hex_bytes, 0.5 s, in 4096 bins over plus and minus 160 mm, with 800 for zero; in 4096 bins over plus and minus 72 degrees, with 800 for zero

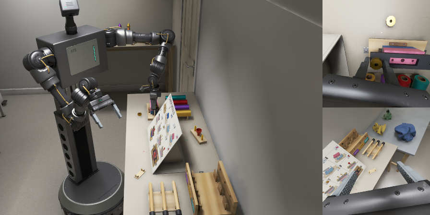R -246 771 1125, 53 68 -51, -69 0 -73, 106. L -42 1004 1651, 1 100 -1, 10 1 99, 36. Base. Camera 1968, 0 53 85, 100 0 0

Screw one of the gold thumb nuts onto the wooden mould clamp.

8008008008008008000897FD7FD8047F47FB3B0AC3800800800
